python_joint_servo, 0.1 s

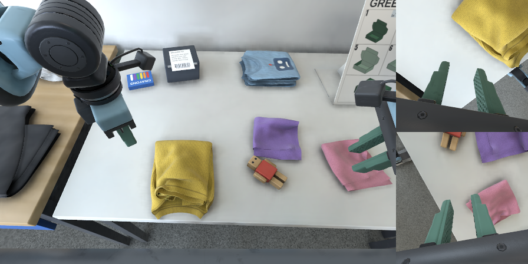R joints 150 71 -107 141 97 -87 -12, 361 -282 959, 14 1 -99, 98 -18 14, 26. L joints 124 41 -87 121 92 -93 20, 434 148 931, 5 -1 -100, -87 -50 -4, 35. Torso joints 367. Base. Head 0 54. Camera 201 0 1258, 58 0 -81, 0 -100 0
right.servo_j([2.612, 1.246, -1.866, 2.460, 1.701, -1.511, -0.202])
right.gripper.move(0.026)
left.servo_j([2.157, 0.711, -1.513, 2.108, 1.612, -1.617, 0.346])
left.gripper.move(0.035)
torso.move(0.367)
base.move(0.000, 0.000, 0.000)
head.move(0.001, 0.950)

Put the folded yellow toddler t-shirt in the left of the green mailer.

right.servo_j([2.598, 1.217, -1.867, 2.451, 1.700, -1.500, -0.184])
left.servo_j([2.149, 0.714, -1.512, 2.106, 1.608, -1.608, 0.332])
